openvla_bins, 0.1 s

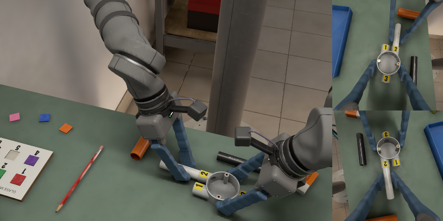R 37 119 736, 35 80 49, -40 60 -69, 19. L 127 155 694, -45 47 76, 38 -67 64, 62. Camera 634, 0 -69 -72

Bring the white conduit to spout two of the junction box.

129 128 128 128 128 128 0 127 128 129 128 128 128 107
